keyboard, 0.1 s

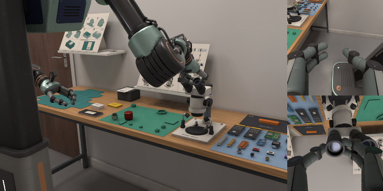R 217 258 1118, 42 70 57, -81 0 59, 28, tips 0 -25 144, 12 20 145, -12 21 145. L -331 326 1103, 77 47 -43, -49 1 -87, 30, tips 0 24 145, 12 -23 146, -12 -23 146. Base. Camera 532, -1 27 96, 100 3 0

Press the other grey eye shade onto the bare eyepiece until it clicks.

R> a1 r3 s2 x15
